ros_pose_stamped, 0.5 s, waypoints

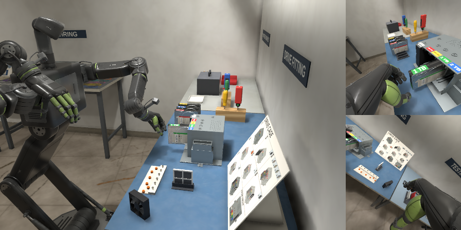R 310 -368 379, 0 0 -100, 100 0 0, 96, tips 15 -12 123, 21 106 124, 4 106 125, -13 107 122, -28 104 102. L 510 111 121, 45 1 -89, -1 -100 -1, 33, tips 15 -23 124, 21 -71 126, 4 -70 125, -13 -71 122, -27 -73 109. Base. Camera 829 -1040 676, -21 91 -37, 98 21 -3
right_pose: {position: {x: 0.3099, y: -0.3679, z: 0.3792}, orientation: {x: -0.707, y: -0.707, z: 0.000, w: 0.001}}
right_gripper: {position: 0.0960}
right_thumb: {thumb_x: 0.0149, thumb_y: -0.0120, thumb_z: 0.1231}
right_index: {index_x: 0.0211, index_y: 0.1056, index_z: 0.1242}
right_middle: {middle_x: 0.0039, middle_y: 0.1063, middle_z: 0.1253}
right_ring: {ring_x: -0.0125, ring_y: 0.1067, ring_z: 0.1216}
right_little: {little_x: -0.0282, little_y: 0.1043, little_z: 0.1022}
left_pose: {position: {x: 0.5100, y: 0.1111, z: 0.1209}, orientation: {x: -0.973, y: 0.005, z: -0.231, w: 0.004}}
left_gripper: {position: 0.0327}
left_thumb: {thumb_x: 0.0154, thumb_y: -0.0227, thumb_z: 0.1243}
left_index: {index_x: 0.0212, index_y: -0.0708, index_z: 0.1257}
left_middle: {middle_x: 0.0036, middle_y: -0.0702, middle_z: 0.1253}
left_ring: {ring_x: -0.0126, ring_y: -0.0710, ring_z: 0.1218}
left_little: {little_x: -0.0274, little_y: -0.0725, little_z: 0.1094}
base: {forward: 0.0000, left: 0.0000, turn_left: 0.000}

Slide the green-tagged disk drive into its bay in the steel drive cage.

right_pose: {position: {x: 0.3102, y: -0.3677, z: 0.3792}, orientation: {x: -0.707, y: -0.707, z: 0.000, w: 0.001}}
left_pose: {position: {x: 0.5670, y: 0.1051, z: 0.1156}, orientation: {x: -0.973, y: 0.004, z: -0.231, w: 0.002}}
left_gripper: {position: 0.0326}
left_thumb: {thumb_x: 0.0155, thumb_y: -0.0228, thumb_z: 0.1243}
left_index: {index_x: 0.0212, index_y: -0.0707, index_z: 0.1257}
left_ring: {ring_x: -0.0126, ring_y: -0.0708, ring_z: 0.1219}
left_little: {little_x: -0.0273, little_y: -0.0726, little_z: 0.1094}
base: {forward: 0.0000, left: 0.0001, turn_left: 0.000}
